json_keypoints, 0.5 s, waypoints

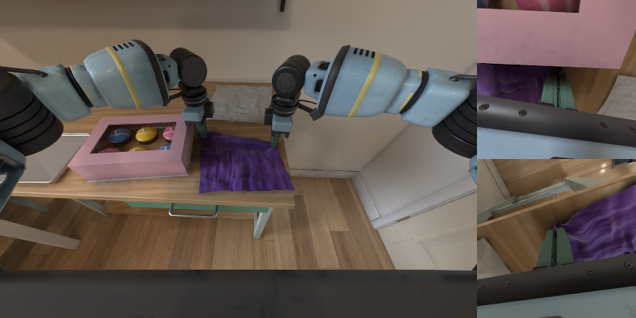R 568 -117 26, 0 1 -100, -99 13 0, 4. L 605 118 28, -1 -1 -100, 99 -11 -1, 2. Base. Head 0 52. Camera 203 0 401, 62 0 -79, 0 -100 0
{"right": {"points": [567.9, -117.9, 145.8, 580.3, -118.2, 25.8, 556.6, -115.2, 25.8]}, "left": {"points": [606.4, 119.5, 148.0, 616.0, 116.8, 28.0, 594.2, 119.2, 28.2]}, "base": [0.0, 0.0, 0.000], "head": [0.000, 0.908]}

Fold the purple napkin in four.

{"right": {"points": [584.9, -116.8, 138.8, 598.2, -118.4, 18.8, 572.1, -114.7, 18.8]}, "left": {"points": [624.0, 119.5, 137.9, 633.1, 116.7, 17.8, 613.2, 119.2, 17.9]}, "base": [0.2, 0.0, 0.000], "head": [-0.001, 0.908]}
